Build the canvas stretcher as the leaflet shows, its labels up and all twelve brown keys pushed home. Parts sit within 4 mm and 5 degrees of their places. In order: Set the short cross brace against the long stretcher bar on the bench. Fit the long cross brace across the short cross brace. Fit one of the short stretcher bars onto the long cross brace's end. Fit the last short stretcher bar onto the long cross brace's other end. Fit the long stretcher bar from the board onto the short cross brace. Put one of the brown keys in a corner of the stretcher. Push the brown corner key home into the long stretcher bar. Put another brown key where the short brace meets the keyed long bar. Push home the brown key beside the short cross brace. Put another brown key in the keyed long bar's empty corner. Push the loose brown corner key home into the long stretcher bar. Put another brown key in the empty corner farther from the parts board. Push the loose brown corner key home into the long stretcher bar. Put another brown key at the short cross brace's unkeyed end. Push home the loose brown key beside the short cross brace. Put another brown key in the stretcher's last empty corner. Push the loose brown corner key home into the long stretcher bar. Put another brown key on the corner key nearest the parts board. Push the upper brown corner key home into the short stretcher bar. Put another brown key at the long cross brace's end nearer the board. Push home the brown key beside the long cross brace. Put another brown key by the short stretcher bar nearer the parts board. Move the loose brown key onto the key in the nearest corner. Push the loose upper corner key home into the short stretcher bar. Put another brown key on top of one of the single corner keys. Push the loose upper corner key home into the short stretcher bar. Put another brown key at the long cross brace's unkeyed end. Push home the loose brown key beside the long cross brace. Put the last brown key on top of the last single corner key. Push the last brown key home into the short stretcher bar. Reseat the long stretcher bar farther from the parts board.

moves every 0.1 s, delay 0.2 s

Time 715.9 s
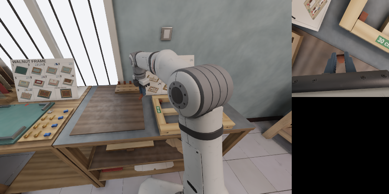C538 R502592380505600505555502416019e535524290

R539501465493523518500
R538501466495523518500
R538501467497523519500
R537501469498522518500
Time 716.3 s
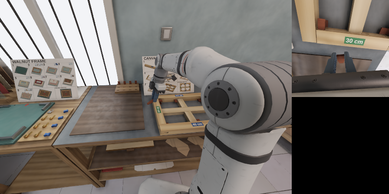C538 R519593365477597496522501402019e545519274

R535500472499521517500
R530502476501518514500
R525506480502515512500
R518514486501510508500
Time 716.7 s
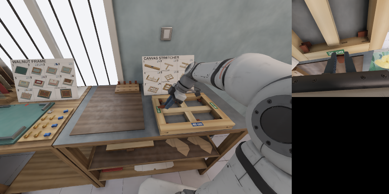C538 R535593352452587506489501401019e547518259

R510525493500505504500
R503531498500502501500
R501528500
R500519499
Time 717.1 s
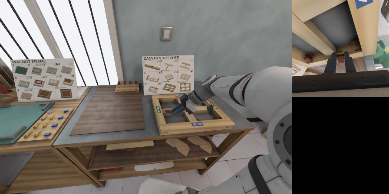C538 R541601347444582514476500403019e548518258

hold
R500501500
hold
hold
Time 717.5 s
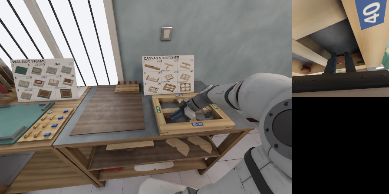C538 R541608347444582514476500403019e548518260

R498502503
R496503505499501500500
R496503505
R496500502
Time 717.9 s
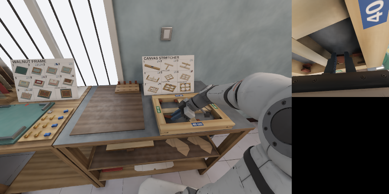C538 R540609348444582514475500403019e549518261

R496499501
R496500501
R496500501
R495500501
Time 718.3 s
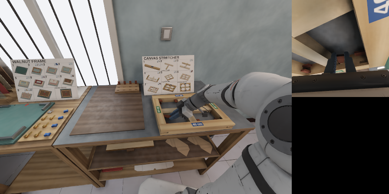C538 R539609349444582514475500403019e549518262

R494499502
R494500502
R496500501
hold
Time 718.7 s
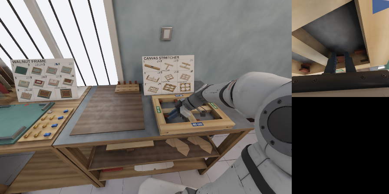C538 R536609349444582514475500403019e548518262

hold
R500500500500500500510
hold
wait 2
R501498500
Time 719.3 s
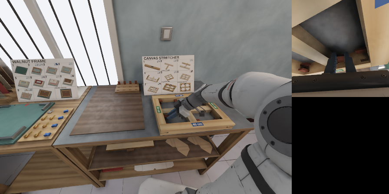C538 R536609350444582514475500403025e548518262

R505492499500500500497
R509487497
R510485497500500500496
R509487498
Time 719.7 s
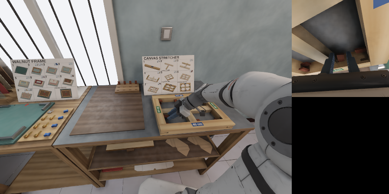C538 R537607349444582514475500403029e548518260

R505492499500500500497
hold
R500500500
hold
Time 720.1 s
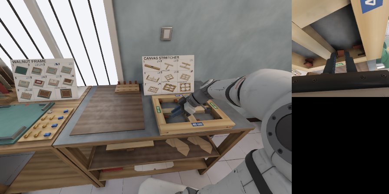C538 R540602348444582514475500403022e548518259

hold
hold
R502489499500498500540
R503479497500496499540
R500484496500490497540
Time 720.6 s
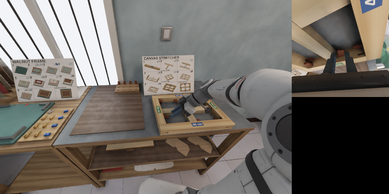C538 R541601348444582513476500403022e548518258

R495495495499483494540
R491501495499476492540
R489501494500472491540
R489501494501469491540
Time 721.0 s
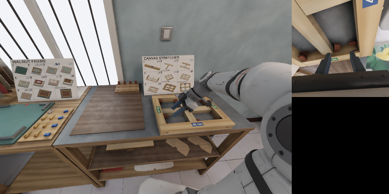C538 R539597346450586500500500400055e548518260

R489501494502467491534
R489501494504467490500
R490501494505466491500
R489500495506466492500
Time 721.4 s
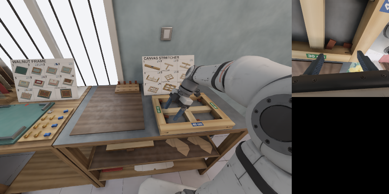C538 R534597344468593483547500411091e547518264

R489501497507467492500
R489500497509467493500
R489500497509467495500
R488500498509467496500
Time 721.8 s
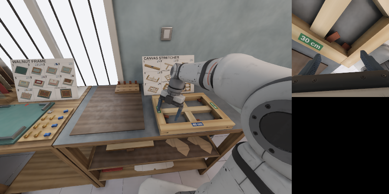C538 R529598342489598482584500446098e546518263

R488501499509468497500
R489500499509472498500
R491501500508476500500
R493509499506482500500
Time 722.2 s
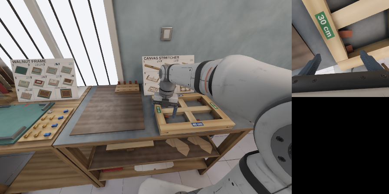C538 R524598341500600493600499491098e546518258

R495518499504488500500
R497523500
R499522500
R500514500
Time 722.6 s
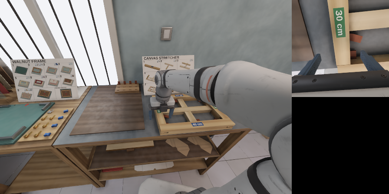C538 R522606341500600500599500510098e546518256

hold
hold
hold
R501504502
R501507504501500501500
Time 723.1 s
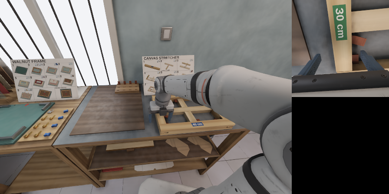C538 R522608341500600500600500510098e546518257

R501506506
R501503506
R501502507
R501500507
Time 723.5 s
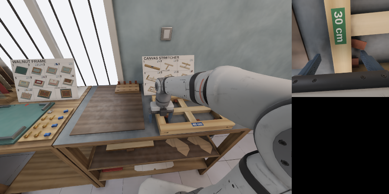C538 R522610343499600501600500510098e546518260

R501500507
R501500506
R502500504
R503500502
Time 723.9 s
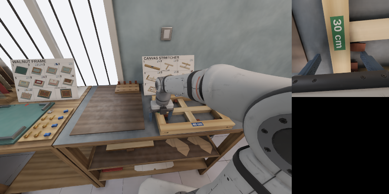C538 R523611346499600501600500510098e545518262

R507500500
R511500500
R509499503
R503499508
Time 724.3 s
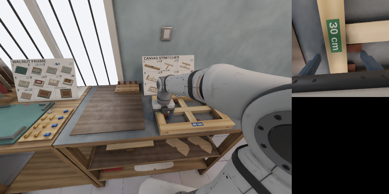C538 R526611347499600501600501510098e545518262

R500500510
R499500509
R499500506
R499500502
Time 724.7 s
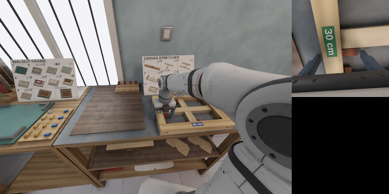C538 R526610350499600501600500510098e545518265

hold
hold
R500500500500500500467
hold
hold
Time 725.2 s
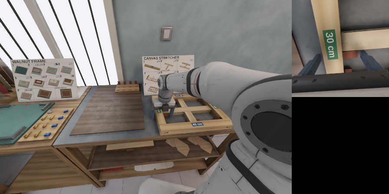C538 R526611351500600501600500510098e545518266

hold
hold
hold
hold
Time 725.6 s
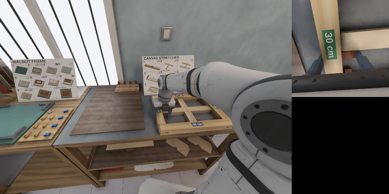C538 R526611351500600501600500510067e545518266

hold
hold
hold
R500500500500500500508
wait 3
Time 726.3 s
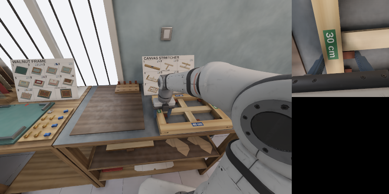C538 R526611351500600501600500510075e545518266

R500492500
R500479500
R496471505502501500500
R488471515505501500500
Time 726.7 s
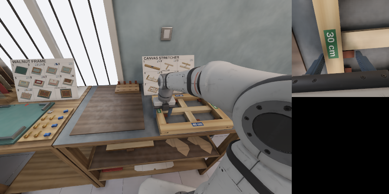C538 R526606351500600501600500510075e545518265

R478479527509502500500
R470490537513503501500
R466496543515503501500
R464498544515503501500
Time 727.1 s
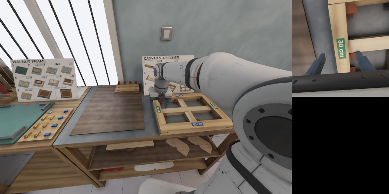C538 R517597361499599514600500507075e543518267

R464498545516503500500
R464497545516503500500
R464497545516503501500
R465497545516503500500
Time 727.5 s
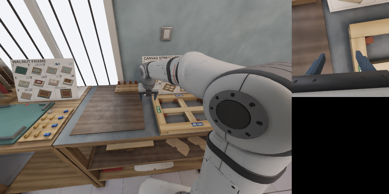C538 R501596380500594535600499502075e538520277

R466496545516503500500
R468496547517503500500
R474496550517503499500
R479495553517503499500
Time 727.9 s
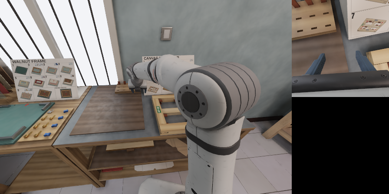C538 R487594400502583556600500497075e529525288

R485494555516503499500
R490493555516503499500
R494495552515503499500
R496498545512502499500
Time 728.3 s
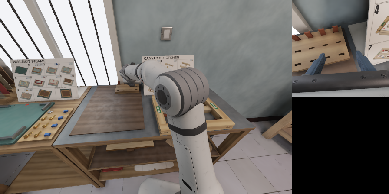C538 R479591426507566575600500491075e521533302

R499504536509501499500
R501512525
R502513515
hold
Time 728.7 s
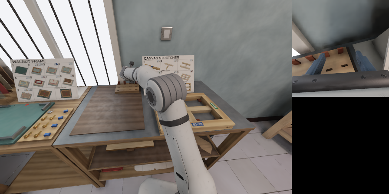C538 R478593439508558581599500490075e517540312

hold
hold
hold
R500503504500501500460
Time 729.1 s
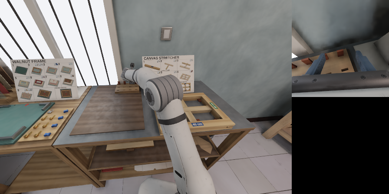C538 R478595440508557581599500490075e516542313

R501505508500501501460
R501507510501500501460
R501505509501500501461
R500506509
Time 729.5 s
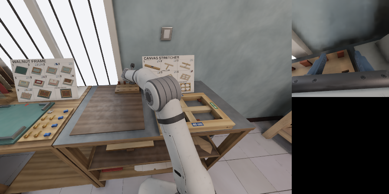C538 R478597443508557582599501489061e516544315

R501506508
R501503505
hold
hold
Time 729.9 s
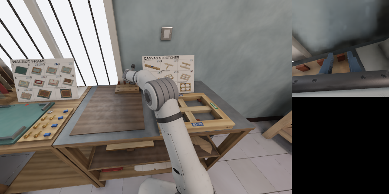C538 R478599446508557582599501489031e515546318

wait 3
R500499500500500500497
R500499500500500500496
hold
R500500500500500500497
hold
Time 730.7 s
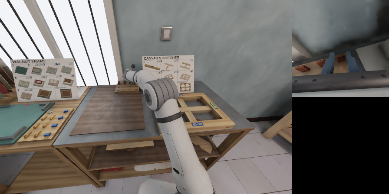C538 R478599447508557582599501489027e515546318

R500500499500500500497
hold
R500499500500500500497
hold
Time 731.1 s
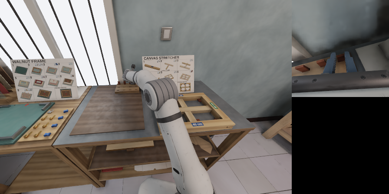C538 R478599446508557582599501489021e515546318

R500500500
R500495500
R500487500
R500479500
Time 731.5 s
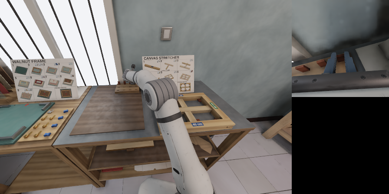C538 R478598446508557582599501489019e515546318

R500475499
R501477493498502501500
R502482480494504501500
R503491465489507502500
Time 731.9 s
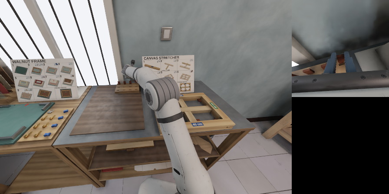C538 R479588444510559580599502487019e516544316

R504500453484510503500
R505505446482512504500
R506507442481513505500
R509507441480513506500
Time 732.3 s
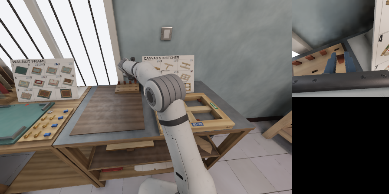C538 R481588427516574565597502474019e517538308

R513507442480513507500
R520506445480514509500
R528505449481514510500
R534504453481513510500
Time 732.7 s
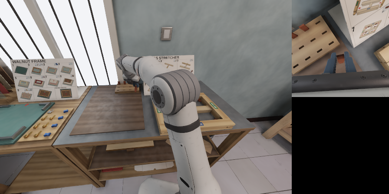C538 R487591402517591538590502456019e523531300

R538504457482513511500
R539503459483513512500
R540502459483513512500
R539502459484513513500
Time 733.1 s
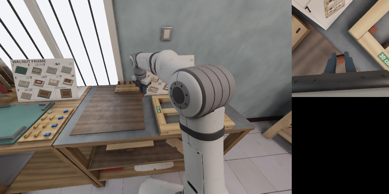C538 R502592383506599511579502439019e533525291

R538502460485513513500
R538501461486513514500
R538501461486513515500
R538500461487513515500
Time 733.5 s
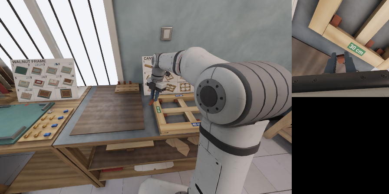C538 R519593366486598489566501425019e543521282

R537500462488513516500
R534500465490512515500
R530501470491510514500
R523508477493508511500
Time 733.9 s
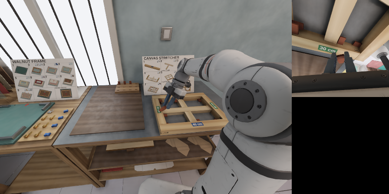C538 R535593350460589478551501414019e549519274

R515521486496505506500
R507527493498502502500
R502527498
R501519500
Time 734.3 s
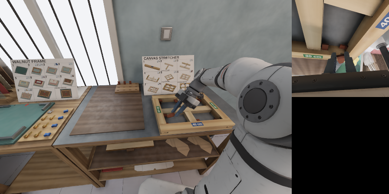C538 R542602343448582475543500410019e551519273

R500509500
R500502499500500500500
hold
hold
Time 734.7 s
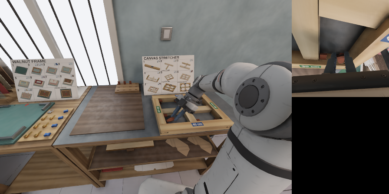C538 R542606343448582475543500410019e552520275

R499501499500498500500
R497502497500497499500
R496502497
R496500498
R497500498
